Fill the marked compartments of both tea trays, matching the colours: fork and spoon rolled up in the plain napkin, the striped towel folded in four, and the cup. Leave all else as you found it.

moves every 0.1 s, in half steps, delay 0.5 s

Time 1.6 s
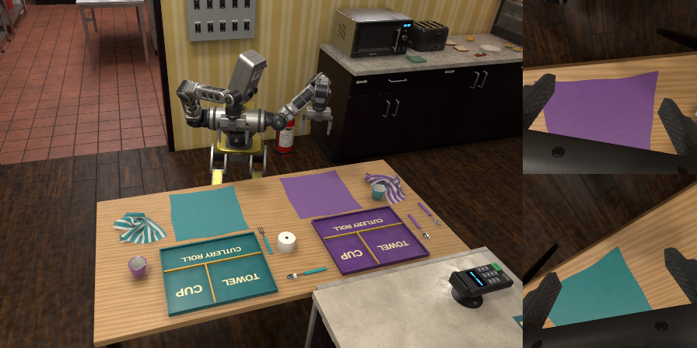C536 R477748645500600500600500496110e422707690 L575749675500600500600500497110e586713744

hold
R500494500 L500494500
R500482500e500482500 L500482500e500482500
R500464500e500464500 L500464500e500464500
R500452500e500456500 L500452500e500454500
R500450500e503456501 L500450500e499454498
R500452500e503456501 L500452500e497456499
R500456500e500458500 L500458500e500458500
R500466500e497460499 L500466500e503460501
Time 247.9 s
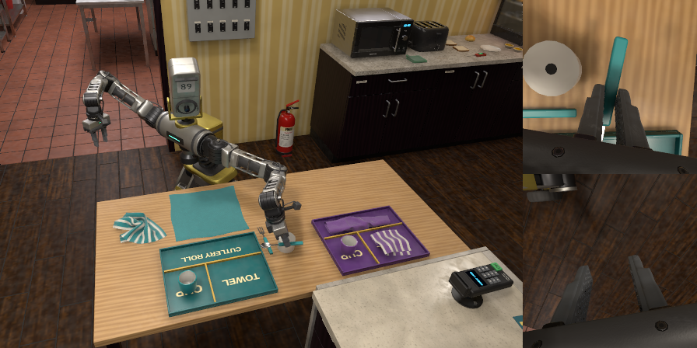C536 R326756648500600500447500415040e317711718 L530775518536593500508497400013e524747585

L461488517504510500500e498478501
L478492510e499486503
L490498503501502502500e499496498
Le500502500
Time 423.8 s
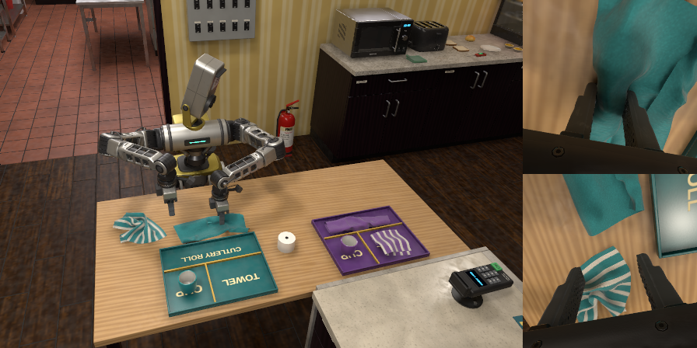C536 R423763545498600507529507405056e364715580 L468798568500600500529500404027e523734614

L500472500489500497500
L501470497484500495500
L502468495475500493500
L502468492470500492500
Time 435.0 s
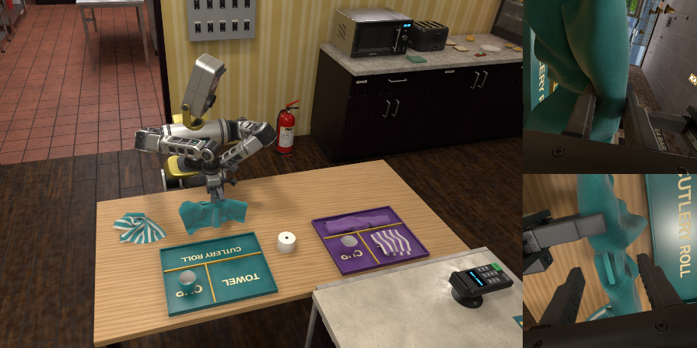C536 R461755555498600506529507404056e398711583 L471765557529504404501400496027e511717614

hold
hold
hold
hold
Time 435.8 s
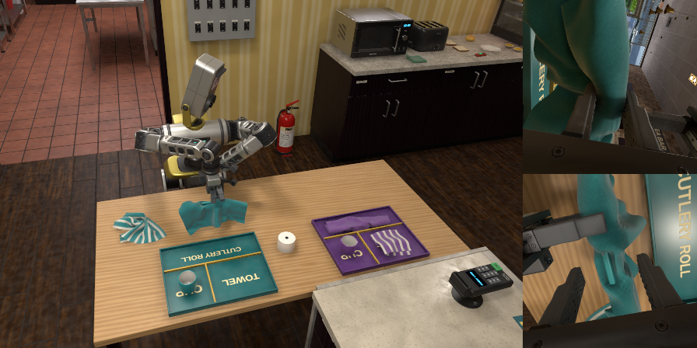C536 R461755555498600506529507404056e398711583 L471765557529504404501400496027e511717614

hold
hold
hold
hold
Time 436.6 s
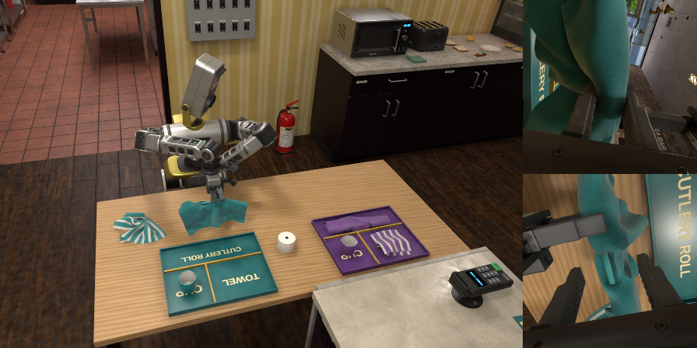C536 R461755555498600506529507404056e398711583 L471765557529504404501400496027e511717614

hold
hold
hold
hold
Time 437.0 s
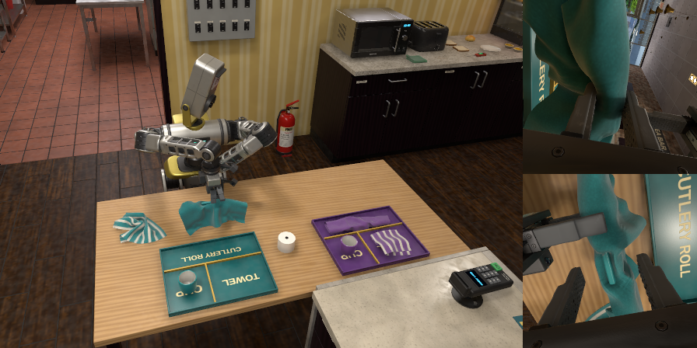C536 R461755555498600506529507404056e398711583 L471765557529504404501400496027e511717614

hold
hold
hold
hold
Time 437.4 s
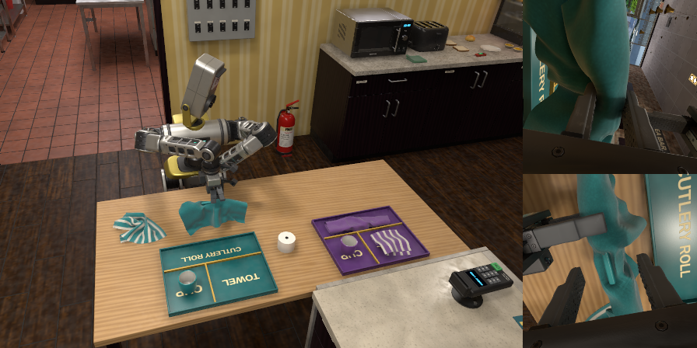C536 R461755555498600506529507404056e398711583 L471765557529504404501400496027e511717614

hold
hold
hold
hold
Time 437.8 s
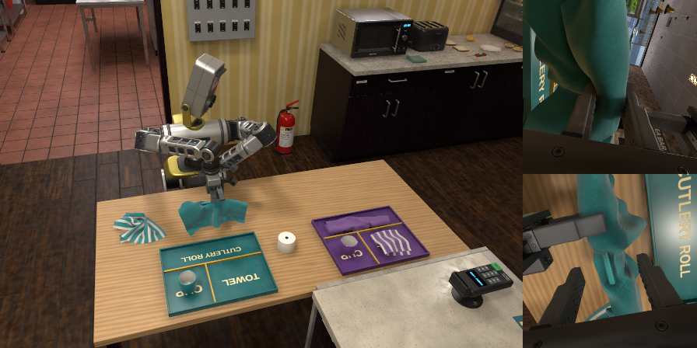C536 R461755555498600506529507404056e398711583 L471765557529504404501400496027e511717614

hold
hold
hold
hold
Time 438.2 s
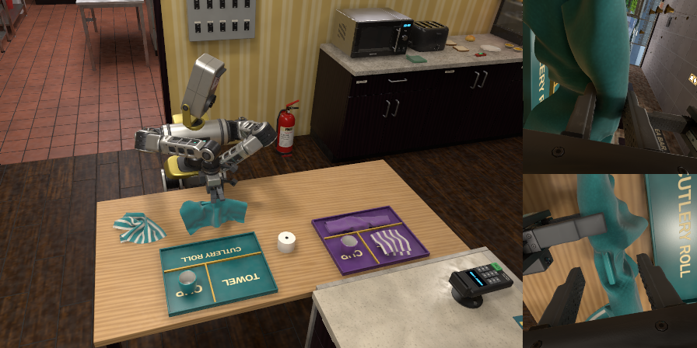C536 R461755555498600506529507404056e398711583 L471765557529504404501400496027e511717614

hold
hold
hold
hold
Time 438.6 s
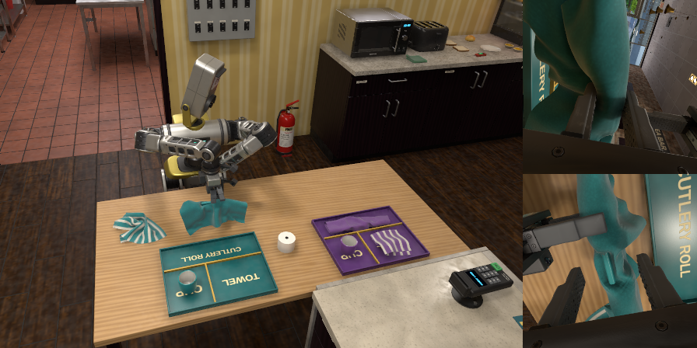C536 R461755555498600506529507404056e398711583 L471765557529504404501400496027e511717614

hold
hold
hold
hold
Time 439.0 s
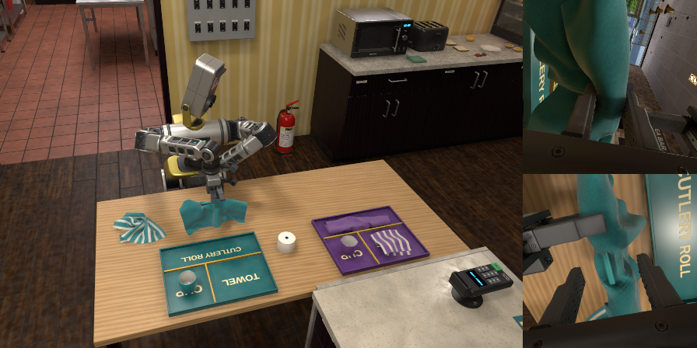C536 R461755555498600506529507404056e398711583 L471765557529504404501400496027e511717614

hold
hold
hold
hold
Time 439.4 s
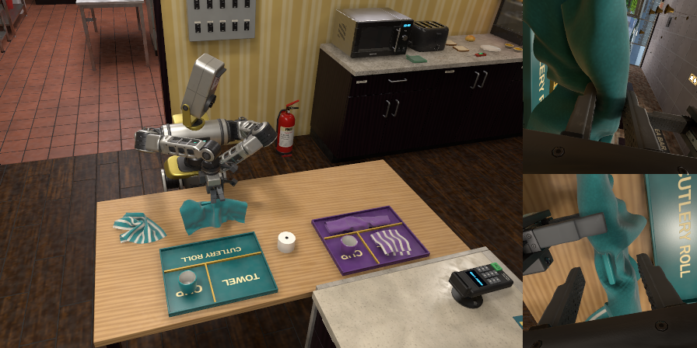C536 R461755555498600506529507404056e398711583 L471765557529504404501400496027e511717614

hold
hold
hold
hold
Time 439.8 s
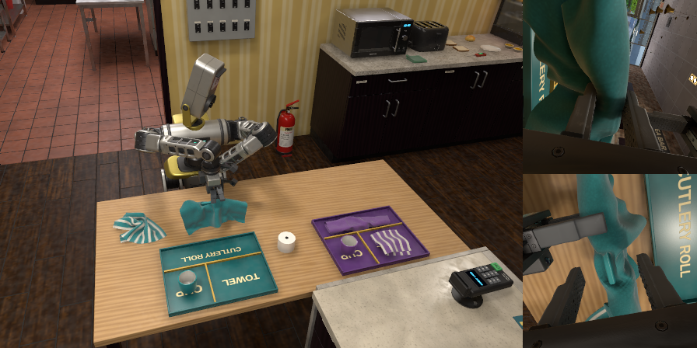C536 R461755555498600506529507404056e398711583 L471765557529504404501400496027e511717614

hold
hold
hold
hold
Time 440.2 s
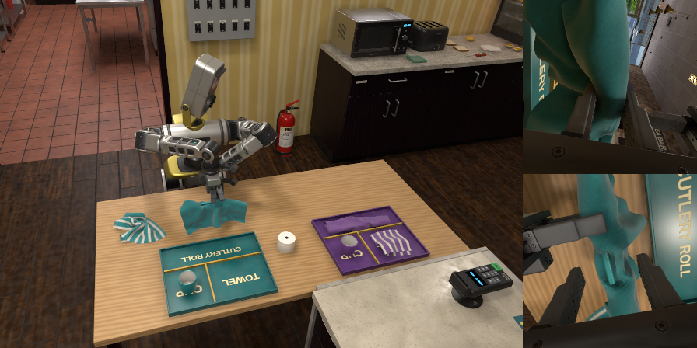C536 R461755555498600506529507404056e398711583 L471765557529504404501400496027e511717614

hold
hold
hold
hold
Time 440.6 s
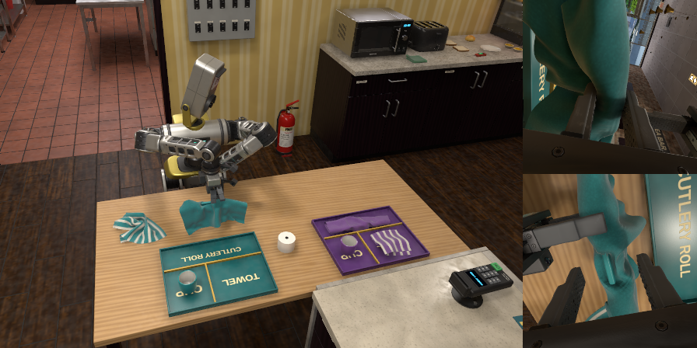C536 R461755555498600506529507404056e398711583 L471765557529504404501400496027e511717614

hold
hold
hold
hold
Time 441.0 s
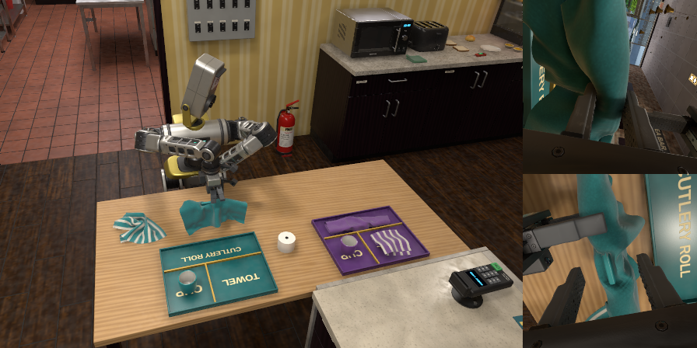C536 R461755555498600506529507404056e398711583 L471765557529504404501400496027e511717614

hold
hold
hold
hold
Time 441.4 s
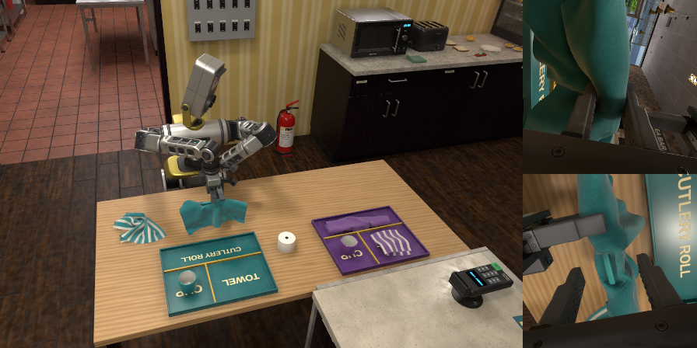C536 R461755555498600506529507404056e398711583 L471765557529504404501400496027e511717614

hold
hold
hold
hold
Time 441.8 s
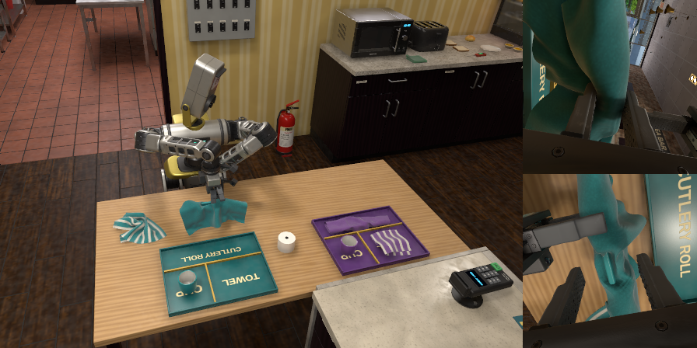C536 R461755555498600506529507404056e398711583 L471765557529504404501400496027e511717614

hold
hold
hold
hold
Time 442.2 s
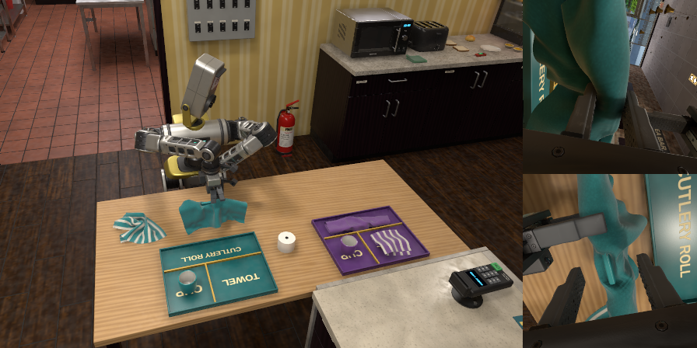C536 R461755555498600506529507404056e398711583 L471765557529504404501400496027e511717614

hold
hold
hold
hold
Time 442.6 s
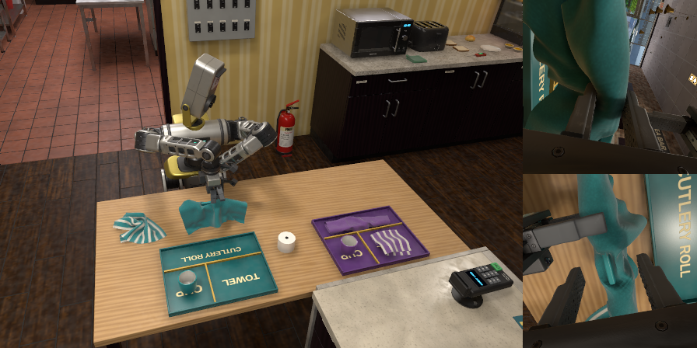C536 R461755555498600506529507404056e398711583 L471765557529504404501400496027e511717614

hold
hold
hold
hold
hold
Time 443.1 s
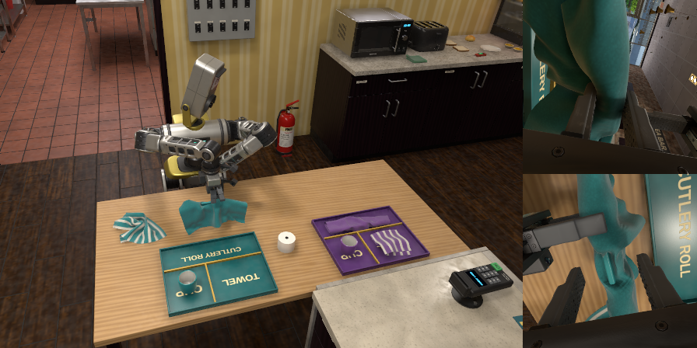C536 R461755555498600506529507404056e398711583 L471765557529504404501400496027e511717614

hold
hold
hold
hold
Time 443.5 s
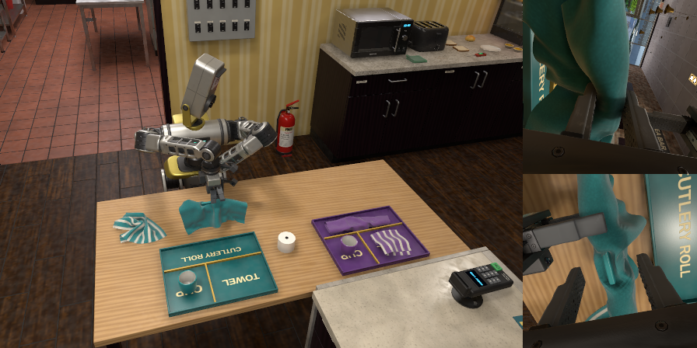C536 R461755555498600506529507404056e398711583 L471765557529504404501400496027e511717614

hold
hold
hold
hold
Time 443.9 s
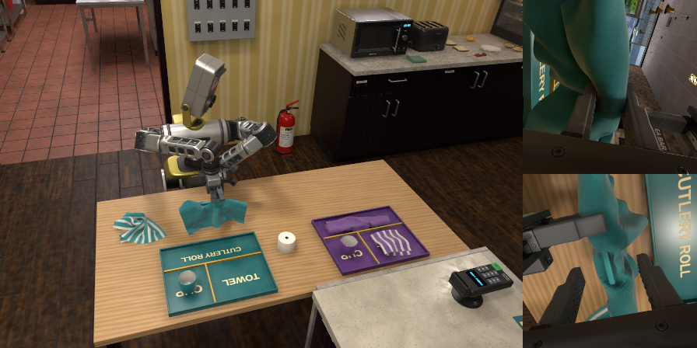C536 R461755555498600506529507404056e398711583 L471765557529504404501400496027e511717614

hold
hold
hold
hold
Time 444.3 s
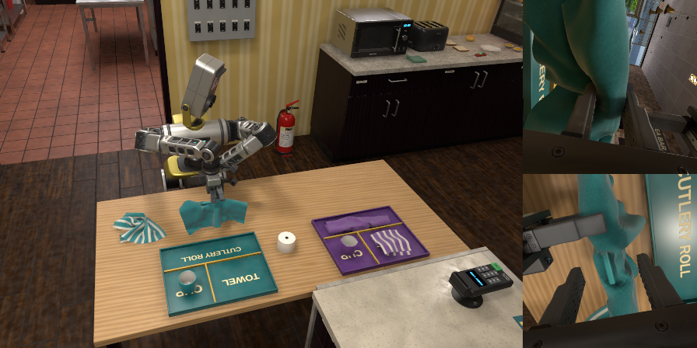C536 R461755555498600506529507404056e398711583 L471765557529504404501400496027e511717614

hold
hold
hold
hold
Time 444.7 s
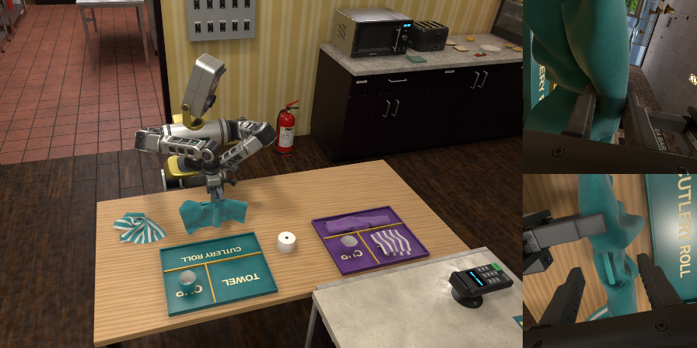C536 R461755555498600506529507404056e398711583 L471765557528504404501400496027e511717614

hold
hold
hold
hold
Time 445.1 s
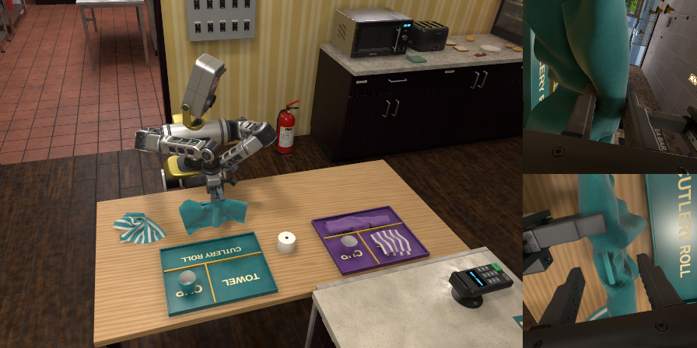C536 R461755555498600506529507404056e398711583 L471765557529504404501400496027e511717614

hold
hold
hold
hold
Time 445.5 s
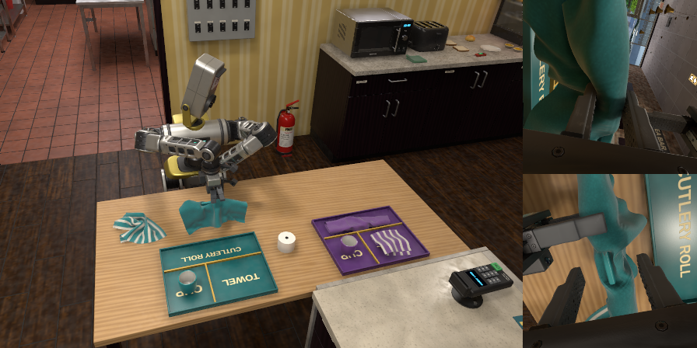C536 R461755555498600506529507404056e398711583 L471765557529504404501400496027e511717614

hold
hold
hold
hold
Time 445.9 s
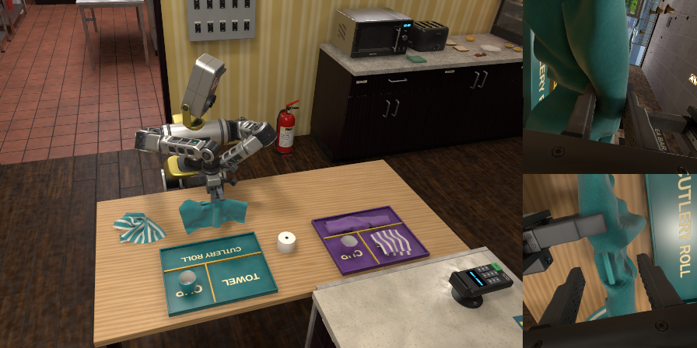C536 R461755555498600506529507404056e398711583 L471765557529504404501400496027e511717614

hold
hold
hold
hold
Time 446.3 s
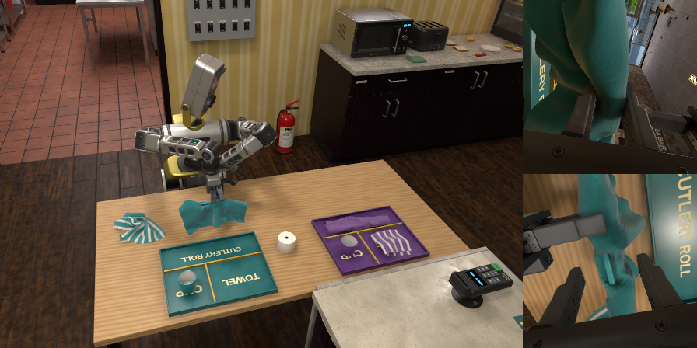C536 R461755555498600506529507404056e398711583 L471765557529504404501400496027e511717614

hold
hold
hold
R500506500
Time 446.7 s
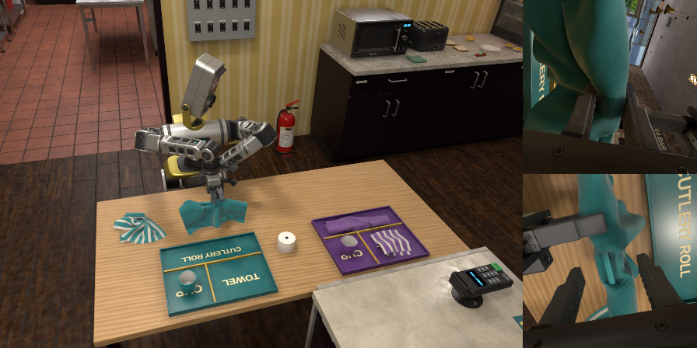C536 R461755555498600506529507404056e398711583 L471765557529504404501400496027e511717614

R500512500
R498520501
R499526503500502500508
R499532503
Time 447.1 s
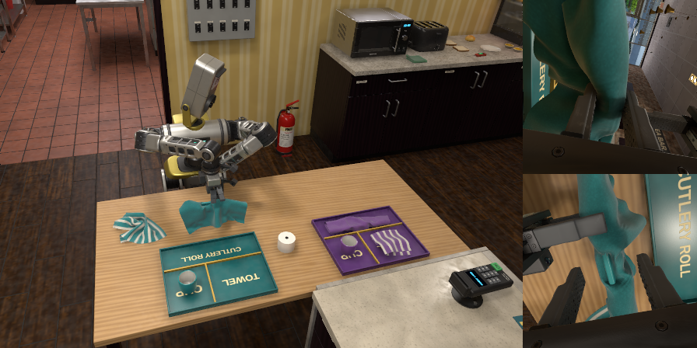C536 R461755555498600506529507404056e398711583 L471765557529504404501400496027e511717614

R498534501
R498536501
R499534503e497506495
R500530500
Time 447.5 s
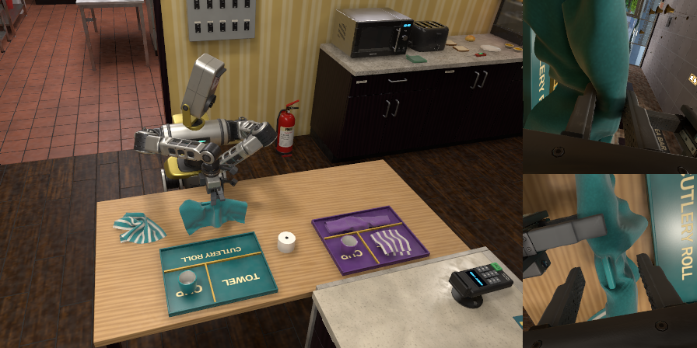C536 R461759555498600506528507404062e397713582 L471765557529504404501400496027e511717614

R498526501
R498520501
R500514500
hold
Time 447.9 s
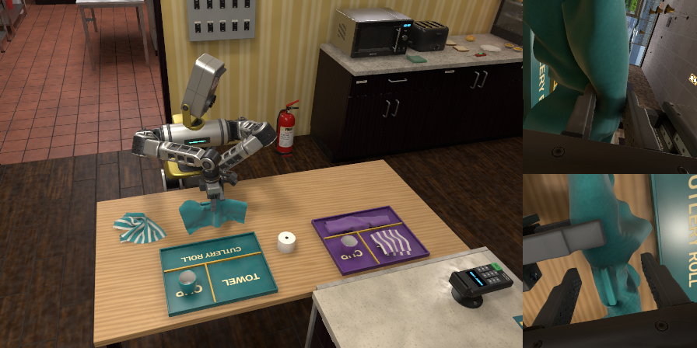C536 R460767556498600506528507404064e395715580 L471765557529504404501400496027e511717614

hold
hold
hold
R500500500
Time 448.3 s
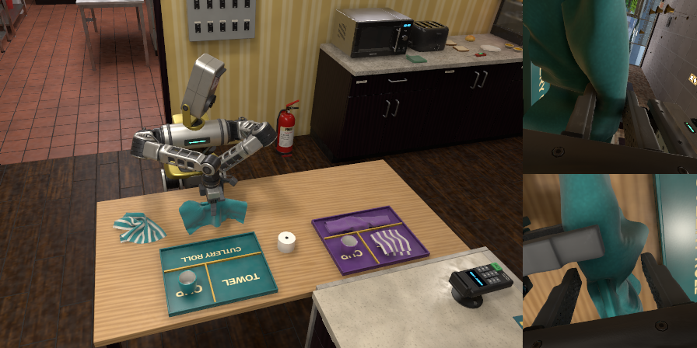C536 R460771556498600506528507404064e394716579 L471765557529504404501400496027e511717614

hold
hold
hold
hold
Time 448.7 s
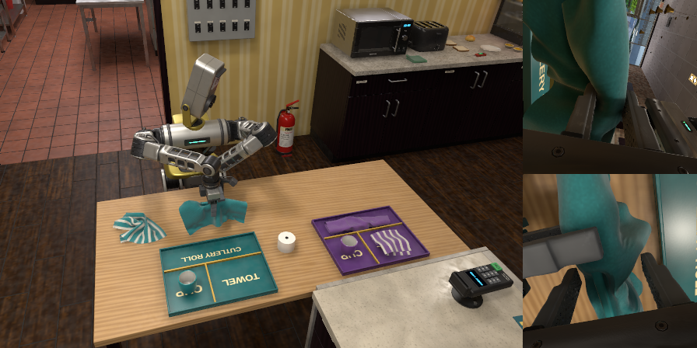C536 R460771556498600506528507404064e394717579 L471765557529504404501400496027e511717614

hold
hold
R500500500501498502489
hold
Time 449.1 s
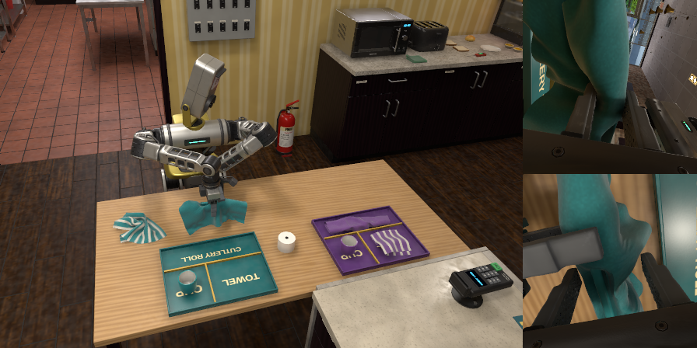C536 R460771556498600506528507404064e394717579 L471765557529504404501400496027e511717614

R501500502500500500482
hold
R498500501500500500490
hold
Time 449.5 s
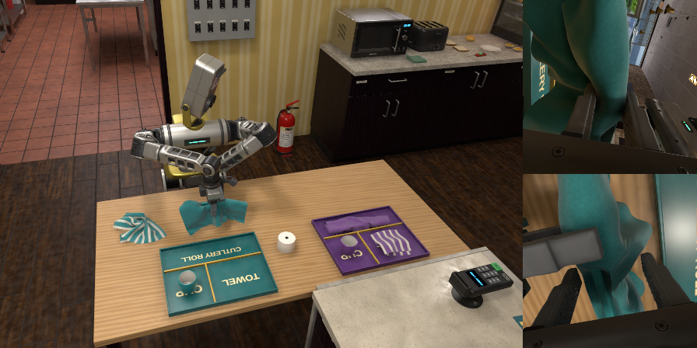C536 R460771556497600507529507404053e395717579 L471765557529504404501400496027e511717614

R500500500500500500490
R501500502500500500492
hold
hold
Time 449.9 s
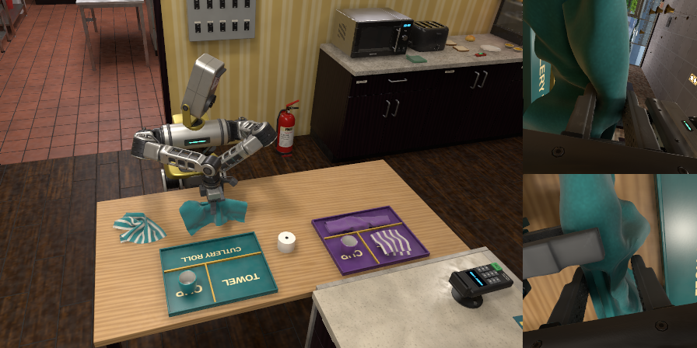C536 R460771556497600507529507404034e395717579 L471765557529504404501400496027e511717614

R498500501500498500490
hold
hold
hold
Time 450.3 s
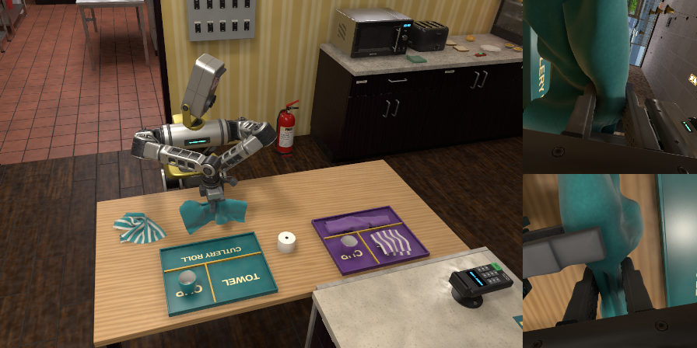C536 R460771556497600507529507404024e395717579 L471765557529504404501400496027e511717614

hold
hold
hold
hold
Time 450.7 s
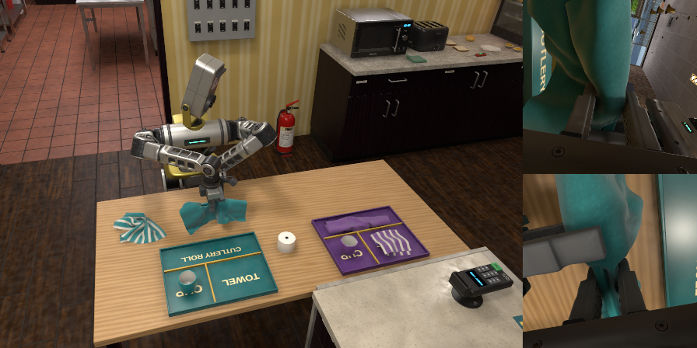C536 R460771556497600506529507405016e394716579 L471765557529504404500400496028e511717614

hold
hold
hold
hold
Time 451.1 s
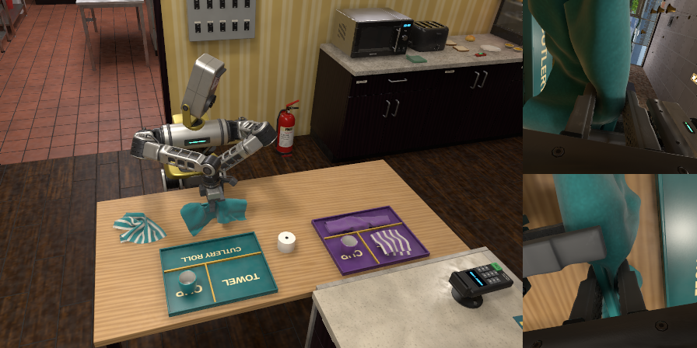C536 R460771556497600506529507405016e394716579 L471765557528504404500400496028e511717614

hold
hold
L499500498497500502505
hold
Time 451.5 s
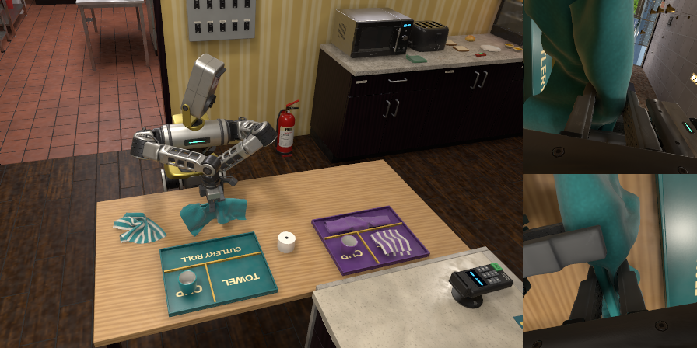C536 R460771556497600506529507405016e394716579 L471765557529504404500400495028e511717614

hold
L500500500499500503500
L500500500499500503505
R501498502500500500514
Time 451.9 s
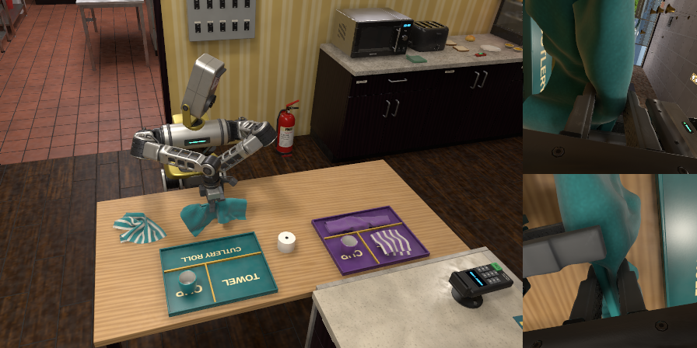C536 R460772556497600506529507405016e394717579 L471765557529504404500400496029e511717614

hold
L500500500498500501505
hold
hold
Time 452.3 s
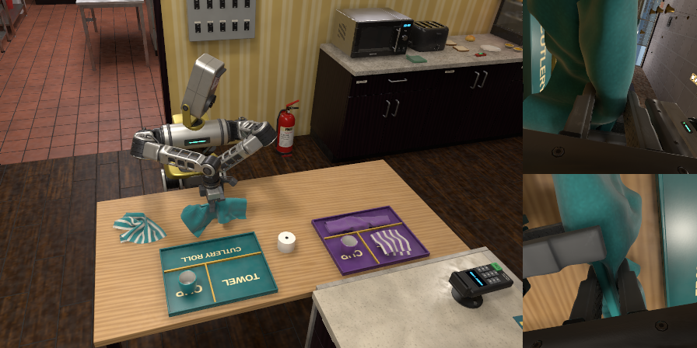C536 R460772556497600506529507405016e394717579 L471765557529504404500400496029e511717614

hold
hold
hold
hold
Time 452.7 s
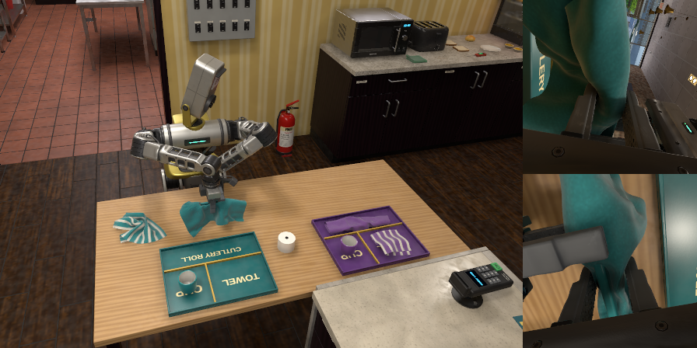C536 R460771557497600506529507405030e394716579 L471765557529503404501400497027e511718614

hold
hold
hold
hold
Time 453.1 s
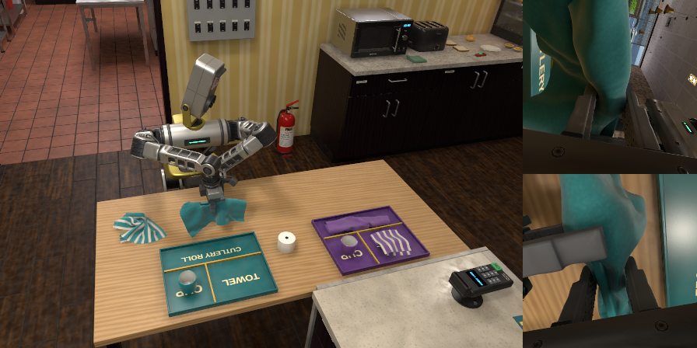C536 R460771557497600507529507405030e394716579 L471765557529503404501400497027e511718614

hold
R500496500
R499492498
R497484499 L500498500
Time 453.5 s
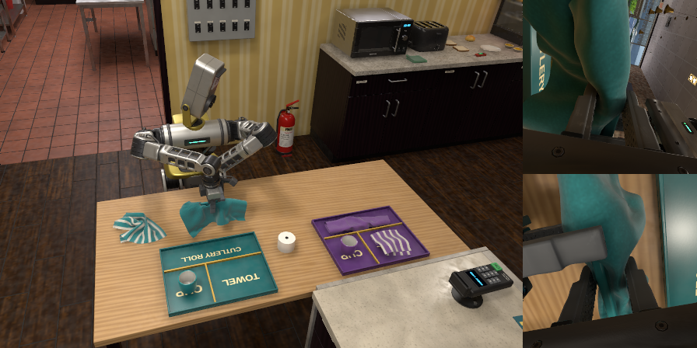C536 R460771556497600507529507405030e394716579 L471765557528503404501400497027e511718614

R496478500499500498500
R495474498499502498500
R495472498
R495472498499500498500
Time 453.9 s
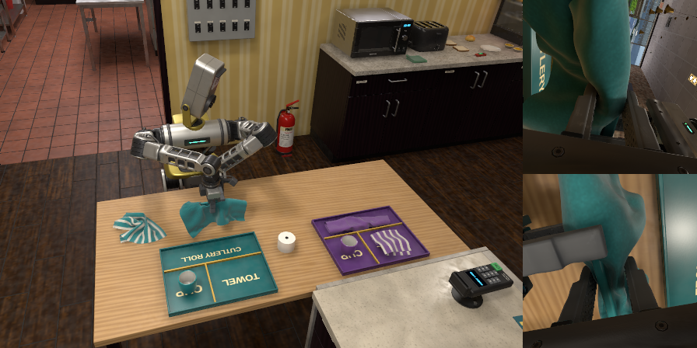C536 R460771556497600507529507405030e394716580 L471765557529503404501400497027e511718614

R492474498497500499500
R489478497
R489480497497500499500
R491484496
